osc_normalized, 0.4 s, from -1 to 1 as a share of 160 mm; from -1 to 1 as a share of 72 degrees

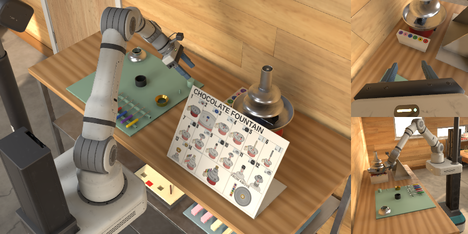R 655 174 185, 35 -57 -74, -85 -52 -1, 65. Base. Camera -453 -906 1384, 50 53 -68, 71 -71 -3

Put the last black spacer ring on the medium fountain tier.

[-0.143, 0.654, -0.219, -0.003, -0.001, -0.008, -0.18, 0.000, 0.000, 0.000]
